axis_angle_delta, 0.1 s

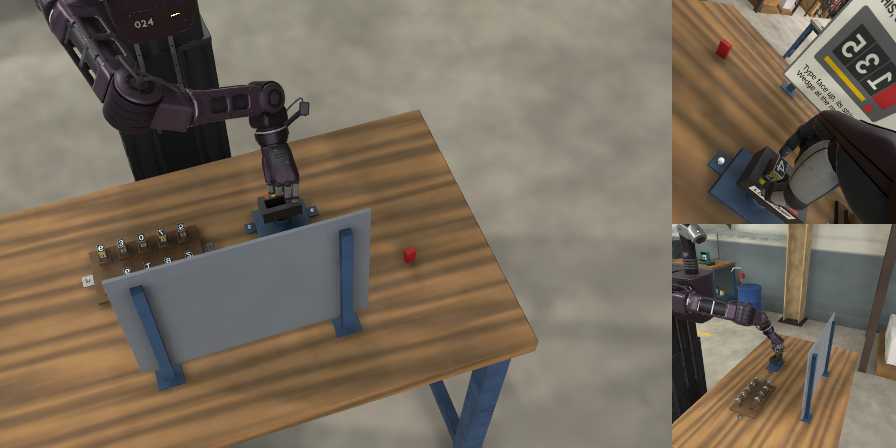R 448 130 85, 1 -2 -100, 100 -7 1, 20, tips 13 17 104, 13 62 105, 6 37 60, -8 34 51, -18 33 48. Base. Camera 1457 -175 1461, -54 21 -82, 39 92 -1

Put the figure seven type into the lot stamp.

position: -0.1 -0.2 1.9; rotation: 0.24 0.35 -0.90 2.8; gripper: 2.1; thumb: 0.0 0.0 0.0; index: 0.0 0.0 0.0; middle: 0.0 0.0 0.2; ring: 0.0 0.0 0.1; little: 0.0 0.1 0.1
base: 0.0 0.0 0.0
